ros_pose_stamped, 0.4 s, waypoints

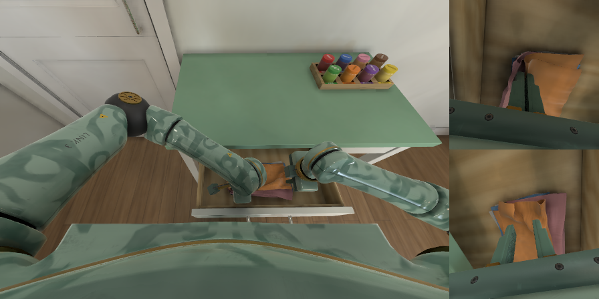R 325 -227 776, 18 -1 -98, -98 -1 -17, 27. L 293 -49 739, 11 1 -99, 99 2 11, 2. Base. Head 0 62. Camera 159 0 1284, 47 0 -88, 0 -100 0
right_pose: {position: {x: 0.3247, y: -0.2270, z: 0.7758}, orientation: {x: -0.709, y: 0.699, z: -0.066, w: 0.059}}
right_gripper: {position: 0.0272}
left_pose: {position: {x: 0.2928, y: -0.0488, z: 0.7389}, orientation: {x: 0.698, y: 0.713, z: 0.043, w: 0.038}}
left_gripper: {position: 0.0022}
base: {forward: 0.0000, left: 0.0000, turn_left: 0.000}
head: {pan: -0.001, tilt: 1.081}

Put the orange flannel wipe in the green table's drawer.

right_pose: {position: {x: 0.3007, y: -0.2298, z: 0.7394}, orientation: {x: -0.710, y: 0.704, z: -0.009, w: 0.002}}
left_gripper: {position: 0.0000}
